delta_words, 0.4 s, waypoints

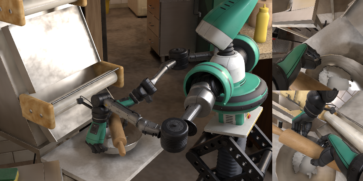R -98 881 1406, -27 94 -21, -93 -31 -18, 58, tips 15 6 124, 21 80 125, 4 79 125, -13 80 122, -27 81 110. L -157 923 1310, 21 90 37, 46 -43 78, 0, tips 15 -40 124, 21 -52 125, 4 -54 125, -13 -48 122, -27 -50 109. Camera 1842, 0 45 89, 100 0 0

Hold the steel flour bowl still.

R right 26 up 51 away 13 tipaway 0 open 26t500491500i500517500m500517500r500517500l500516496 L right 0 tipaway 0t501489496i499507498m500503499r500500500l499499500
